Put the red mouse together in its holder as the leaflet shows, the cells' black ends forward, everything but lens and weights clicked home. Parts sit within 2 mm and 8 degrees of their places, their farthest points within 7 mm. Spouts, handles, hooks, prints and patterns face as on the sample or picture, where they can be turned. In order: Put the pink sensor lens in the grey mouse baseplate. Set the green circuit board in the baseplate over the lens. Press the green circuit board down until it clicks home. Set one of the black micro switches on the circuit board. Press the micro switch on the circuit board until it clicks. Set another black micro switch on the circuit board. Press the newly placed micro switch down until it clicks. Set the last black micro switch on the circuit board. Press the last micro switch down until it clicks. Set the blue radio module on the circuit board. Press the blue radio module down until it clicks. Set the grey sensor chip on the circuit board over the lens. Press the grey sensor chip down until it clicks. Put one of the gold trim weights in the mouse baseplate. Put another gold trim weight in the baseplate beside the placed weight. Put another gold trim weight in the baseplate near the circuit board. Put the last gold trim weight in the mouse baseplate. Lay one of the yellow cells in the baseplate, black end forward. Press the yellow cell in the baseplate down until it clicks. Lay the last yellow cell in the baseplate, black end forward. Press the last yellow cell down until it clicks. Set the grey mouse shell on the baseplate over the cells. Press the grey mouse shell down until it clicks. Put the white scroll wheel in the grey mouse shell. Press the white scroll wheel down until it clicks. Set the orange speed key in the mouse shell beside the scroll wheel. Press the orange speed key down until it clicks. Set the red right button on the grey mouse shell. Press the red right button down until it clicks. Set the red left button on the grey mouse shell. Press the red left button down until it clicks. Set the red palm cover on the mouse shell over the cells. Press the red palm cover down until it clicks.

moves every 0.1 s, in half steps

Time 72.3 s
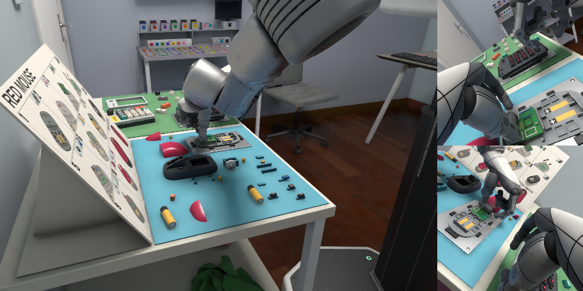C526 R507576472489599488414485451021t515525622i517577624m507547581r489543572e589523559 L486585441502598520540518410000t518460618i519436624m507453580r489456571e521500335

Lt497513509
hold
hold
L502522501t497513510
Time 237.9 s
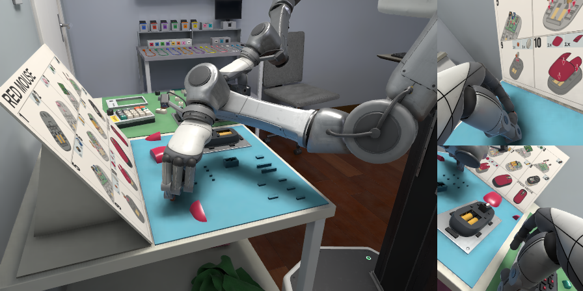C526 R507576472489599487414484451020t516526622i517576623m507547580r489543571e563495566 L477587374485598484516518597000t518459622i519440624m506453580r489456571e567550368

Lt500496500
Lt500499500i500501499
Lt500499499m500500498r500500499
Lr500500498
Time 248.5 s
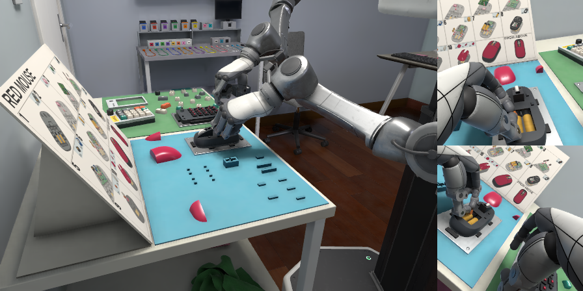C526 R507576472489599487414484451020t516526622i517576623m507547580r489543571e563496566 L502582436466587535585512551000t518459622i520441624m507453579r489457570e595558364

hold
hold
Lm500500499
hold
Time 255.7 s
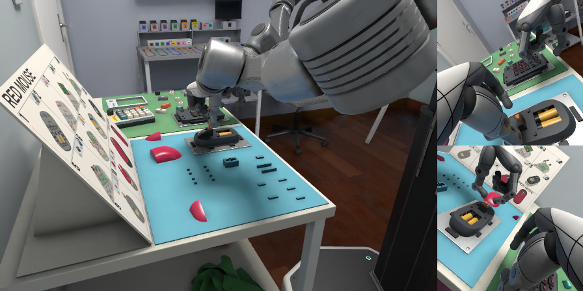C526 R507576472489599487414484451020t516526622i517576623m507547580r489543571e563495566 L492574437502598522546518413007t517466622i518432624m507453580r489457571e533510324

L500486507t498510500i498490500
L499486509498502499500t498511500i498489500
L498488515498504499500t498511501i499489500
L497488521497504498500t498511504i499489504
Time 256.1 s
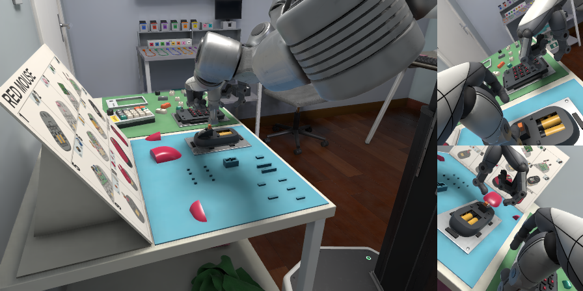C526 R507576472489599487414484451020t516526622i517576623m507547580r489543571e563495566 L491571440503598520544517412027t515479623i517419624m507453580r489457571e530507326

L496490523497504498500t498511507i500489507
L496490523496504500500t497513510i500490510
L497492521496504500500t498509508i500493508
L498494520498504499500t498507504
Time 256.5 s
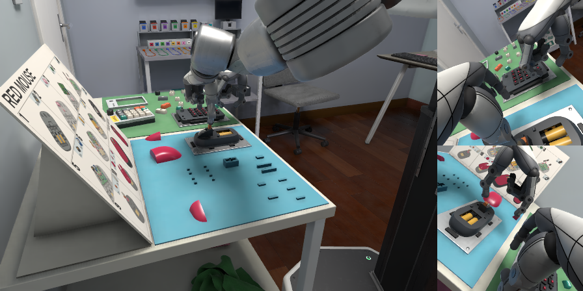C526 R507576472489599487414484451020t516526622i517576623m507547580r489543571e563495566 L490570445505598517541514410047t511493633i516406635m507453580r489457571e525504331

L497498517498504499500t500502501i500499501
L497498517498504499500t500499500
hold
L501498503t500499500
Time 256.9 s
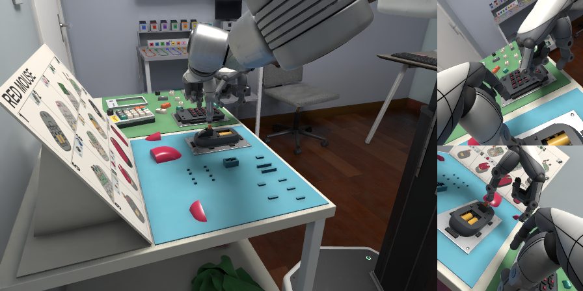C526 R507576472489599487414484451020t516526622i517576623m507547580r489543571e563495566 L490570448506598516539512409047t512493634i516405635m507453580r489457571e522502335

hold
hold
L504502498
L504506498
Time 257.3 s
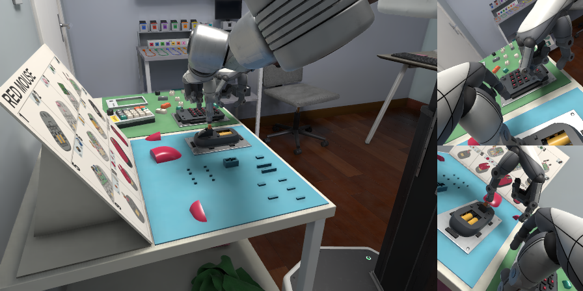C526 R507576472489599487414484451020t516526622i517576623m507547580r489543571e563495566 L490571448506598516539513409047t511493634i516405635m507453580r489457571e522502335

L503510499
L501514498e496498507
L504520498e498502508
L504524498e502510508
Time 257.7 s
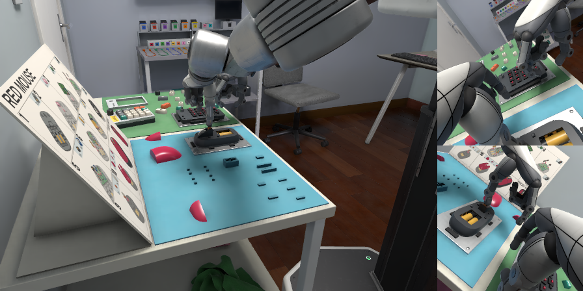C526 R507576472489599487414484451020t516526622i517576623m507547580r489543571e563495566 L490573448506599516539512409047t511493634i516405635m507453580r489457571e522503336

L502526497e505516507
L502528497e508520507
L502528497
L502528497
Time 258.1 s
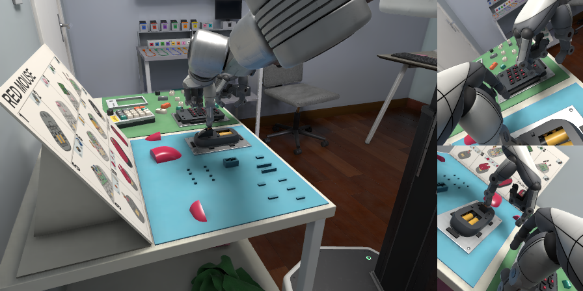C526 R507576472489599487414484451020t516526622i517576623m507547580r489543571e563495566 L490574448506599514539510409048t511493633i516405635m507453580r489457571e521502337

hold
Lt500499501
L503524495t501497499i500502499
L503516495t501494495i500505495
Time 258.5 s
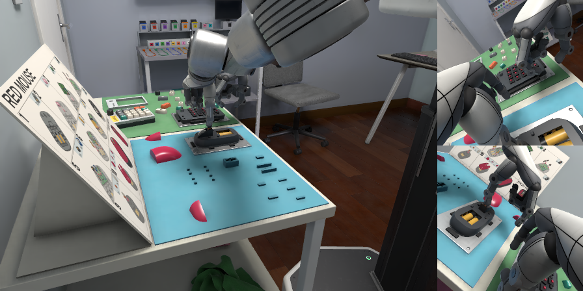C526 R507576472489599487414484451020t516526622i517576623m507547580r489543571e563496566 L490574448507599513540509409046t512493633i516407635m507453580r489457571e521502338

L503502495t502491492i500508492
L502474497t503489490i500509489
L504446493505496503500t502489493i500510493
L504432472503484502500t502490497i501510497
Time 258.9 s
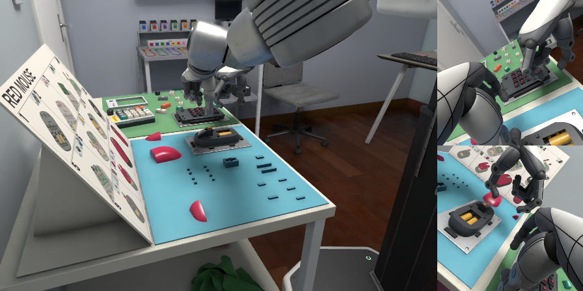C526 R506576472489599487414484451020t516526622i517576623m507547580r489543571e563495566 L489567447506599515542511410027t515480623i516419624m507453580r489457571e522501335

L507438448502472501500t501493499i501510499
L504450421497458501500i501505500
L501462402496446500500t501497500i501504500
L500474392496438500500t500497500i500502500e564532433
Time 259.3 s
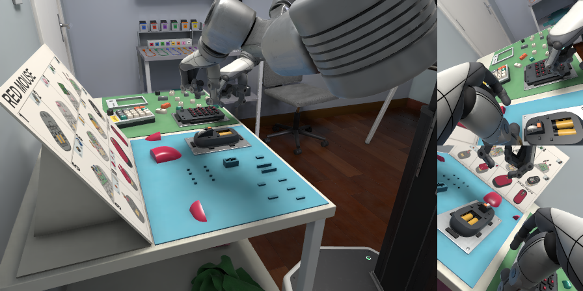C526 R507576472489599487414484451020t516526622i517576623m507547580r489543571e563495566 L490558433501599515565511424018t516475622i518426624m507453580r489457571e531505321

L501482387496434500500t499502500i500505499e565528440
L499490386496432500500t500491497i502513495m500500498r500500498e562526448
L500496384496432500500t500497500i500499500m499500500r500500501e560522456
L502500385494434499500t501492499i501504499m500500499r500500499e553520464
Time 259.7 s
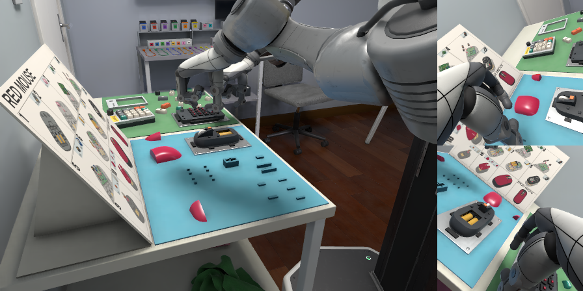C526 R507576472489599487414484451020t516526622i517576623m507547580r489543571e563495566 L489556406494599512595509469010t517469621i519433622m507453579r489457571e545511309

L501504387495434497500t500501501i499493502m500500501r500500501e547516471
L500514396495438497500i499496501m500500501e541518477
L499526405497444498500r500500501e538520487
L500542419497452498500e535522492
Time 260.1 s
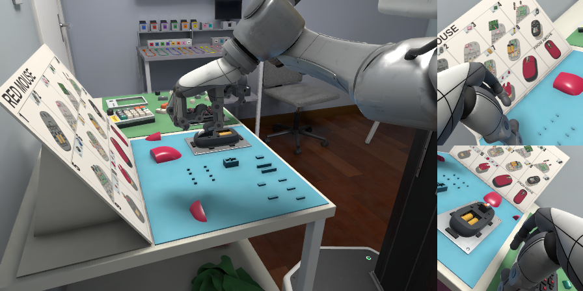C526 R507576472489599487414484451020t516526622i517576623m507547580r489543571e563495566 L488559384492599507599507511013t516470622i518428623m507453580r489457571e555514303

L501556431497460498500
L501566438497464498500
L501566443497466498500
L500562447497470498500
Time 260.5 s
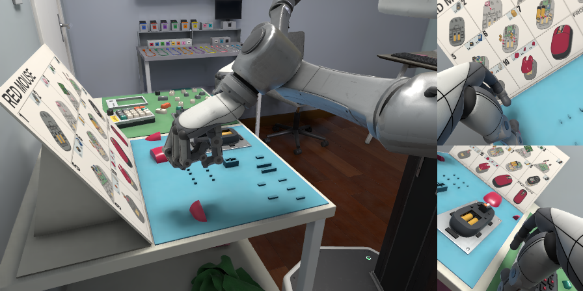C526 R507576472489599487414484451020t516526622i517576623m507547580r489543571e563495566 L488573371493600504593505536013t516470622i518428623m507453580r489457571e563520303

L501556454498474499500e518520508
L500540468498480499500e510514506
L501524478498486499500e506510506
L502512489e502506504
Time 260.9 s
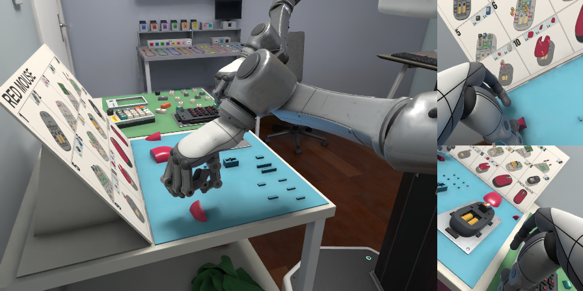C526 R507576472489599487414484451020t516526622i517576623m507547580r489543571e563495566 L488581365494600502588505547013t516470622i518428623m507453580r489457571e566523304

L502502497499498502500e499502502
L502498501
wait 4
L502498501
hold
hold
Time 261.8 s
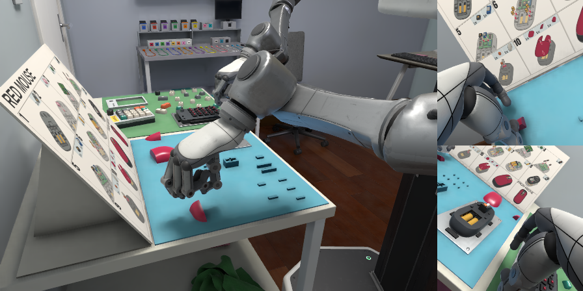C526 R507576472489599487414484451020t516526622i517576623m507547580r489543571e563495566 L488581365493600502588505548013t516470622i518428623m507453580r489457571e566524305

hold
Le509514508
L502498501e530540524
Le547558539
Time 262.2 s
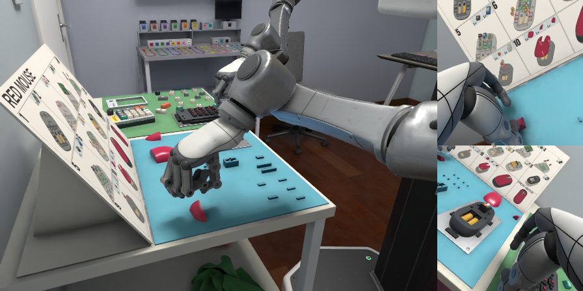C526 R507576472489599487414484451020t516526622i517576623m507547580r489543571e563496566 L488581366493600502588505547013t516470622i518428623m507453580r489457571e569527307

Le551562548
Le550560554
Le539548548
hold
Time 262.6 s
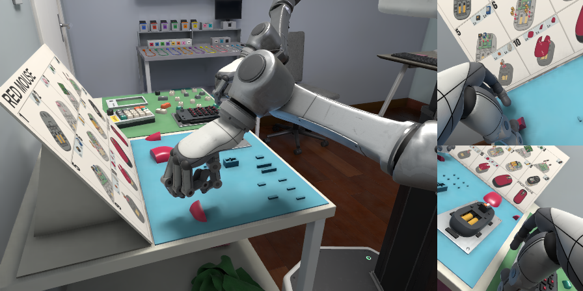C526 R507576472489599487414484451020t516526622i517576623m507547580r489543571e563495566 L488581366493600502588505548013t516470622i518428623m507453580r489457571e579539316

hold
L501500498
L501506498
L503512499
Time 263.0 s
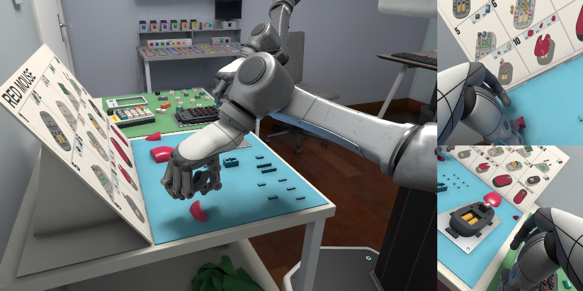C526 R507576472489599487414484451020t516526622i517576623m507547580r489543571e563495566 L488582365493600502588505548013t516470622i518428623m507453580r489457571e580540317

L504522500
L503530499
L503532499502502501500
L503528499
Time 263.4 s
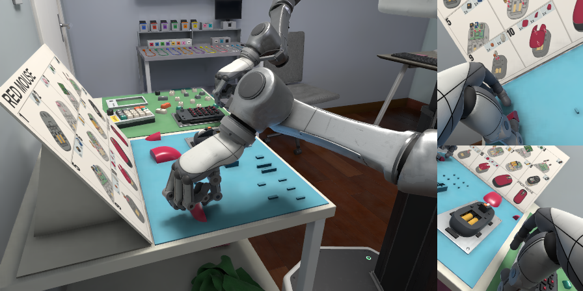C526 R507576472489599487414484451020t516526622i517576623m507547580r489543571e563495566 L488588365493600502588505547013t516470622i518428623m507453580r489457571e581541318

L504518498
L503508499
hold
Lt500501501
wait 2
Lt500498501i500503500
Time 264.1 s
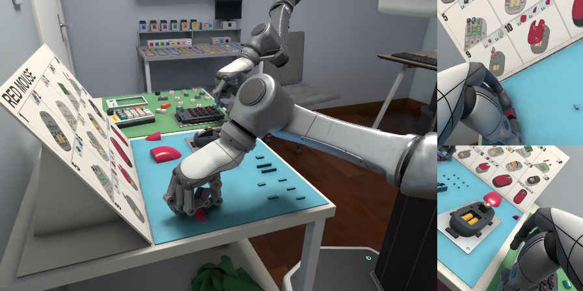C526 R507576472489599487414484451020t516526622i517576623m507547580r489543571e563495566 L488590365493600502588505547012t516469622i518428623m507453580r489457571e582541318

Lt501496500i501505500
hold
Lt501496500i501505500
Lt500496500i500505500
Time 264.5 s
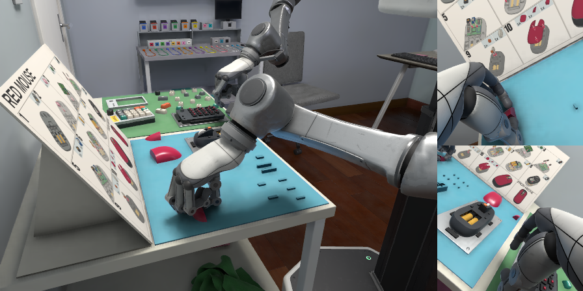C526 R507576472489599487414484451020t516526622i517576623m507547580r489543571e563495566 L488590365493600502588505547006t517466622i519433624m507453580r489457571e582541318

hold
Lt500496500i500505500
Lt500499500i500502499
Lt500498499i501503498m500500497r500500497
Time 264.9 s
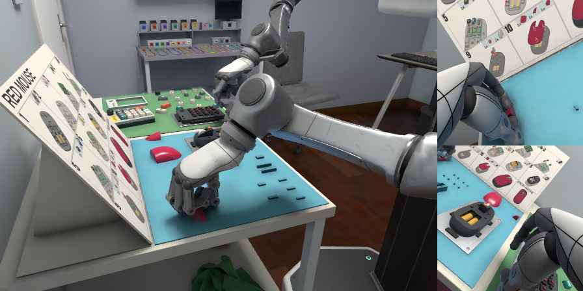C526 R507576472489599487414484451020t516526622i517576623m507547580r489543571e563495566 L488589365493600502588505547004t517464622i518435624m507453580r489457571e582541318

Lt500497499i501504498
Lm500500496r500500497
Lt500497500m500500497r500499497
hold
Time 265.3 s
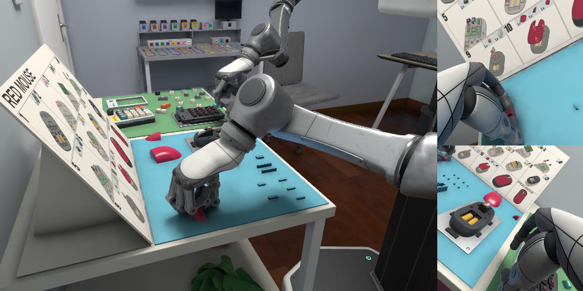C526 R507576472489599487414484451020t516526622i517576623m507547580r489543571e563495566 L488590365493600502588505547004t517464622i519435623m507453575r489456567e582541318

hold
L503494499
L502486504500502500500
L502472517500510500500
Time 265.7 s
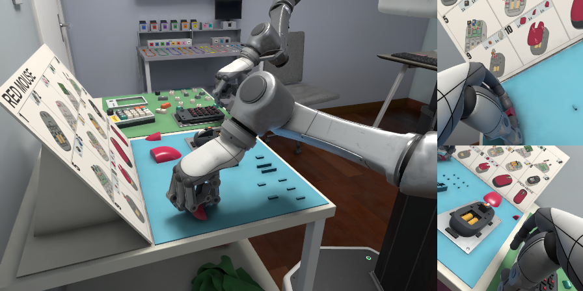C526 R507576472489599487414484451020t516526622i517576623m507547580r489543571e563495566 L488588366493600503589505546004t517464622i519435624m507453575r489456566e582541318

L503460534499522502500
L507454560499536502500
L509452581500548500500e459480488
L508454597501558498500t500497499m500500499r500500499e446474490
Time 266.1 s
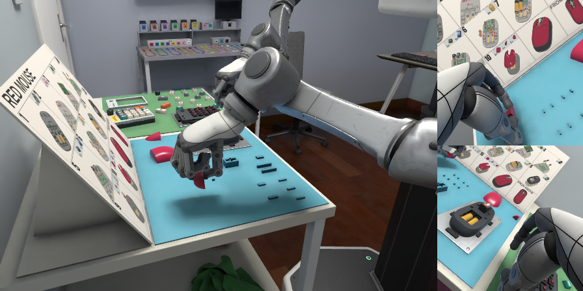C526 R507576472489599487414484451020t516526622i517576623m507547580r489543571e563495566 L489579380493600504598506519004t517464622i519435624m507453575r489456566e577539316

L510462607501564498500e442474497
L509474612500566500500e441476505
L510484614502568501500e436476511
L510492614503570499500
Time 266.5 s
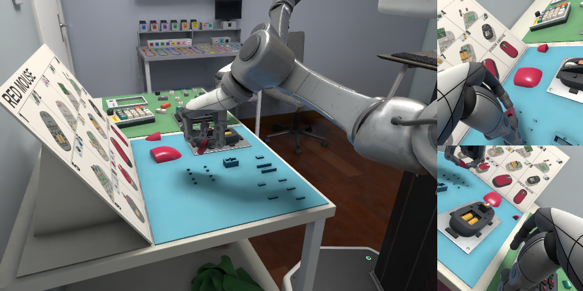C526 R507576472489599487414484451020t516526622i517576623m507547580r489543571e563495566 L491574404496600506595506471004t517464622i519435624m507453574r489456565e565534317

L510496614503570499500
L509498616503570499500
L509498616503568499500
L509500612503566499500
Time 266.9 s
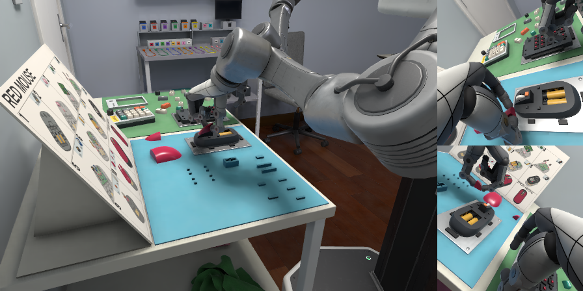C526 R507576472489599488414484451020t516526622i517576623m507547580r489543571e563495566 L493574429499600507570505428004t517464622i519435624m507453574r489456565e549528324

L508504602503560499500
L506510577503546499500
L505516551501530498500
L505518524501516498500
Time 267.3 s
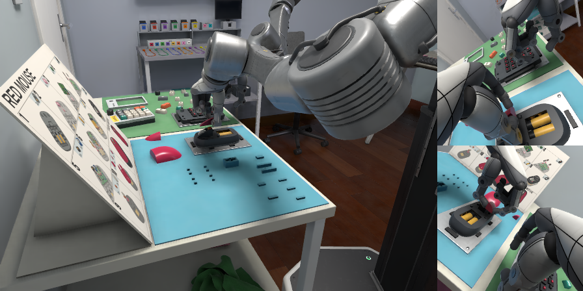C526 R507576472489599487414484451020t516526622i517576623m507547580r489543571e563496566 L494577443502600506546505411004t517464622i519435624m507453574r489456565e536521334

L503514506
L501508498502502501500
L501502498
hold
hold
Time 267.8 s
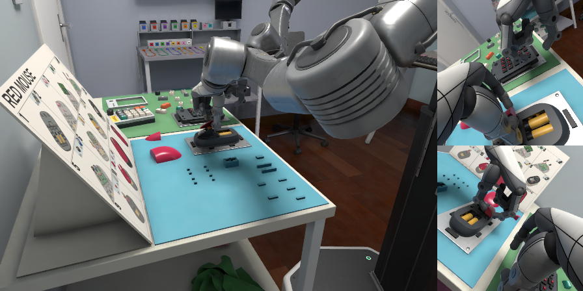C526 R507576472489599487414484451020t516526622i517576623m507547580r489543571e563495566 L494579444502600507544505410004t517464622i519435624m507453574r489456565e535521336

L502502497500502500500e493490500
L502508497501506503500
L503510495501508503500
L503508495
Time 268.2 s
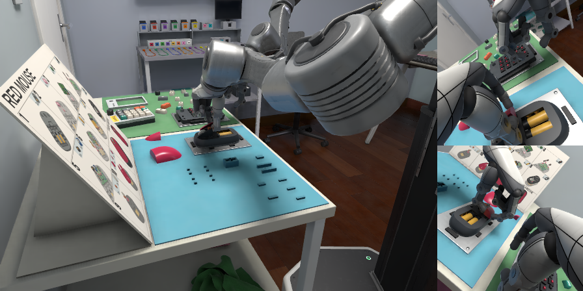C526 R507576472489599487414484451020t516526622i517576623m507547580r489543571e563495566 L495581444501600507541506409004t517464622i519435624m507453574r489456565e535520335

L503504495500502500500
hold
L502500497
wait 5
L502498497
hold
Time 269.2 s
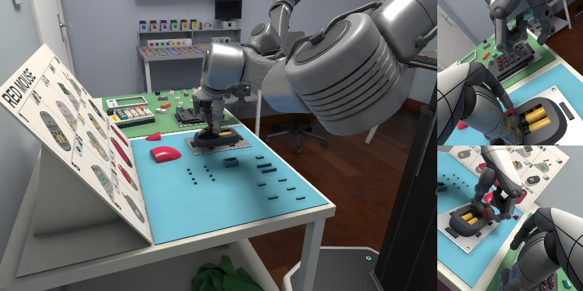C526 R507576472489599487414484451020t516526622i517576623m507547580r489543571e563495566 L495582443501600507540506408004t517464622i519435624m507453574r489456565e535520335

hold
hold
Lt500498500i500501500
Lt500499500i500501500
Lt500501500i500499500
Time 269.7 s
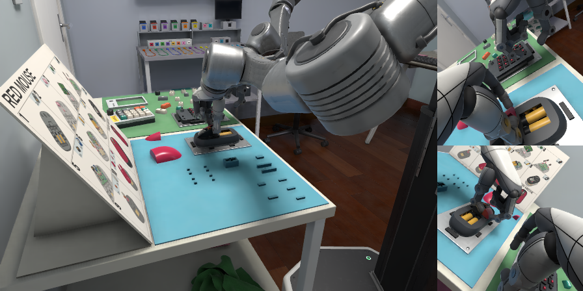C526 R507576472489599487414484451020t516526622i517576623m507547580r489543571e563495566 L495581443501600507540506408004t517464622i519434624m507453574r489456565e535520335

hold
Lt500502500i500499500
Lt500502500i500499500
Lt500504500i500497500
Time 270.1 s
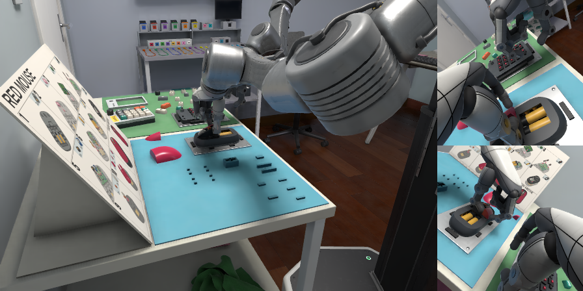C526 R507576472489599487414484451020t516526622i517576623m507547580r489543571e563495566 L495582443501600507540506408006t517466622i519433624m507453574r489456565e535520335

hold
Lt500504500
hold
L507498500500498500500
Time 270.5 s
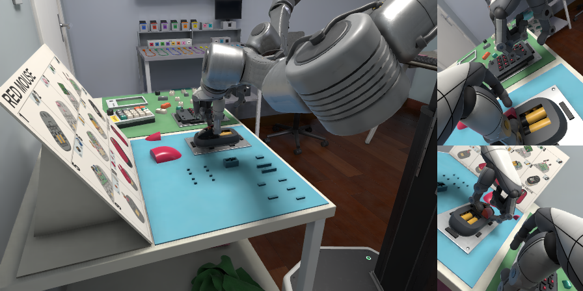C526 R507576472489599487414484451020t516526622i517576623m507547580r489543571e563495566 L495582443501600507540506409011t516469622i519431624m507453574r489456565e535520335

L512498503500494500500
L520496502500486500500t500499500m500500501r500500501
L525496501500480500500i499500500m500500503r500501503
L525498493499476502500m500500505r500501505
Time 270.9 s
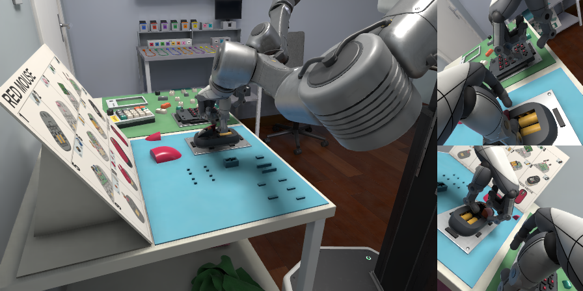C526 R507576472489599487414484451020t516526622i517576623m507547580r489543571e563495566 L498581443501600507550506414011t516469622i518431624m507453576r489456567e539525335

L520498486499472502500t500499500
L512500484502474501500r500500503
L502498489502486501500m500500502
L493500492500496500500
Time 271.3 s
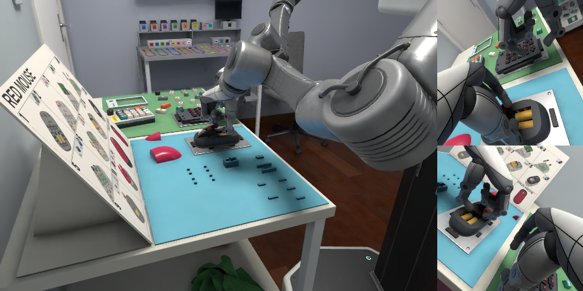C526 R507576472489599487414484451020t516526622i517576623m507547580r489543571e563495566 L500581441499600507562506421010t517469622i518430624m507453579r489457571e547532335

L490500494
L491498495
L494496494
L494498494
